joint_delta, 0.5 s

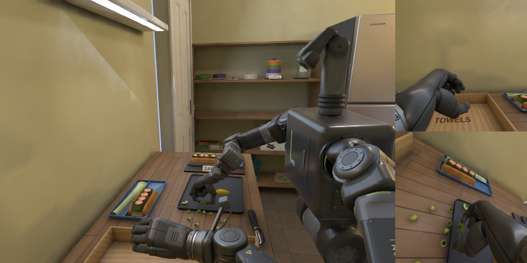R joints 53 44 -74 135 24 -105 101, 370 -150 886, 3 8 -100, 92 -39 0, 11, tips 17 26 107, 18 62 108, 6 44 69, -10 41 61, -22 40 56. L joints 43 69 -64 127 -24 -37 128, 488 182 1003, 58 -58 -57, -79 -22 -58, 29, tips 15 -25 125, 21 -69 126, 4 -69 125, -12 -70 121, -27 -72 109. Torso joints 307. Base. Camera 334 699 1404, 6 -96 -26, -100 -5 -2

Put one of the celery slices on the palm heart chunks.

R559557518438597714275496t500501499i500498499m500500500r500500500l500501499 L499500500499499500501501t500500500i500500500m500500500r500501500l500500500 B500500500
